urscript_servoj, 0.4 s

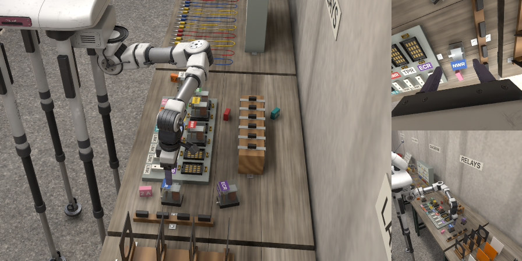R joints 9 103 94 97 77 85 79, 518 -444 135, -1 0 -100, -7 -100 0, 74. Torso joints 672. Base. Camera 731 -1653 1312, -8 77 -63, 100 10 -1
servoj([0.1551, 1.8055, 1.6365, 1.7001, 1.3384, 1.4795, 1.3724])
rq_move(84)
set_torso([0.672])
set_base([0.000, 0.000, 0.0000])

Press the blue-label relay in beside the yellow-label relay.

servoj([0.1563, 1.7820, 1.6630, 1.7113, 1.3661, 1.4541, 1.3636])
